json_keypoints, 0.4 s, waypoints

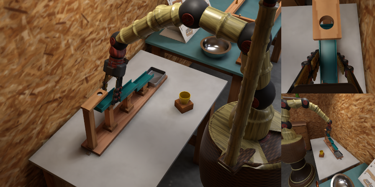R 606 260 193, -9 33 -94, 96 28 1, 49. Base. Camera -448 1014 1415, 55 -49 -68, -67 -74 0
{"arm": {"points": [617.1, 220.0, 305.5, 573.3, 250.3, 192.6, 639.5, 269.6, 193.2]}, "base": [0.0, 0.0, 0.000]}

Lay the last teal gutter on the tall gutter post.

{"arm": {"points": [617.4, 220.0, 295.2, 578.1, 251.7, 182.3, 635.4, 268.3, 182.8]}}
